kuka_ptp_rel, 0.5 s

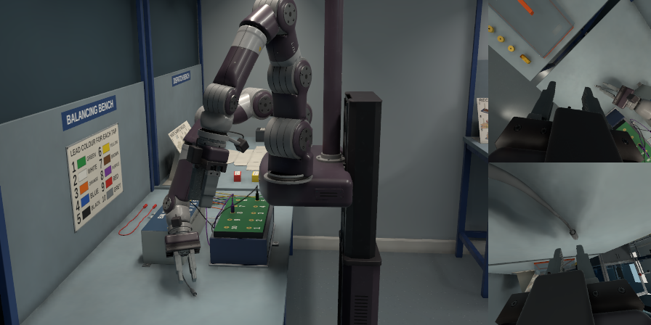R joints -42 71 20 67 85 42 34, 334 255 49, -27 65 -71, -93 -37 1, 26. L joints 58 -2 13 128 13 28 -34, 247 445 338, 21 14 -97, 58 -82 1, 50. Torso joints 856. Base. Camera 9 1536 696, 12 -96 -24, -99 -12 -2

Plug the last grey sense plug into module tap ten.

R: PTP_REL {A1 -1.24, A2 1.53, A3 4.12, A4 -1.43, A5 10.68, A6 -1.93, A7 -6.90}
